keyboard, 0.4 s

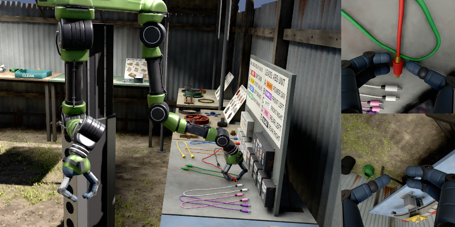R -266 573 1081, 17 97 -20, 76 0 65, 24, tips 0 -21 130, 12 20 130, -12 20 130. L 362 764 1723, 5 99 -15, 96 0 27, 24, tips 0 21 130, 12 -20 131, -12 -20 131. Base. Camera 766, 1 24 97, 100 -5 0

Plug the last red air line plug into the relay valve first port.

L> d3 s4 x1
